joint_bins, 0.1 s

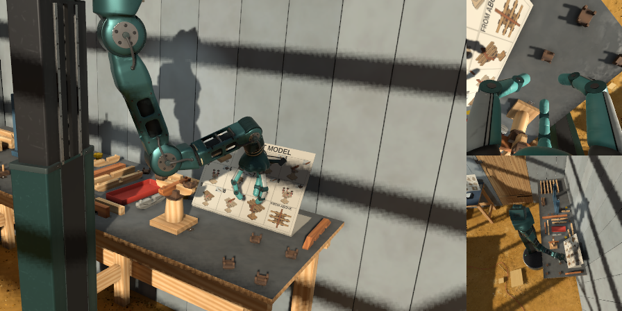R joints -36 13 99 26 -81 142, 392 284 159, -1 0 -100, -23 -97 0, 55, tips 0 -36 153, 31 18 152, -31 18 152. Torso joints 752. Base. Camera 591 -1051 696, -19 94 -29, 97 22 7

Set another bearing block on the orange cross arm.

129 129 116 122 143 136 95 128 128 128 128 128 128 128 128 128 128 128 128 128
